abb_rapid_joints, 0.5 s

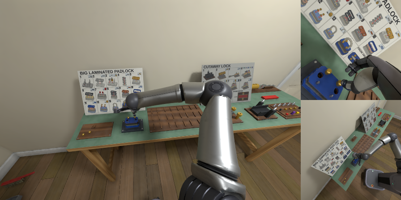R joints 131 49 46 112 -109 -66 90, 529 -190 86, 0 1 -100, 90 -43 0, 18, tips 12 25 104, 20 55 105, 5 55 105, -8 34 55. Torso joints 710. Base. Head -32 40. Camera 120 -46 543, 65 -41 -64, -53 -85 0
MoveAbsJ [130.5,48.5,45.8,111.7,-108.8,-65.6,90.1], vmax, fine, tool0;
g_MoveTo 17.6;
Set_thumb [12.2,24.9,103.9];
Set_index [20.3,55.2,105.0];
Set_middle [4.9,55.1,105.2];
Set_ring [-8.0,34.1,55.2];
Set_torso [710.0];
Set_base [0.0,0.0,0.0];
Set_head [-32.0,39.9];

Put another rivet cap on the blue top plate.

MoveAbsJ [125.5,33.8,51.3,104.5,-104.5,-66.2,94.6], vmax, fine, tool0;
g_MoveTo 18.7;
Set_thumb [12.8,23.9,104.8];
Set_index [19.3,55.1,105.0];
Set_middle [5.4,55.1,105.1];
Set_ring [-9.0,34.1,55.2];
Set_base [-0.1,-0.1,0.0];
Set_head [-31.9,39.9];
